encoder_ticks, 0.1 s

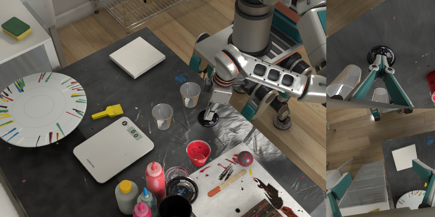R joints 154 39 -99 105 -93 124 -156, 473 -199 350, 0 0 -100, 0 100 0, 144. L joints 59 59 -38 122 111 -118 48, 544 334 20, 17 -13 -98, 64 77 1, 0. Torso joints 157. Camera 1176 1053 1235, -34 -53 -78, -81 58 -5
3804,2488,919,3248,987,3464,272,144,2719,2722,1617,3434,3309,708,2597,0,157

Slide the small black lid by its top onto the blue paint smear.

3809,2487,920,3246,986,3467,270,144,2697,2732,1613,3496,3309,711,2646,0,156
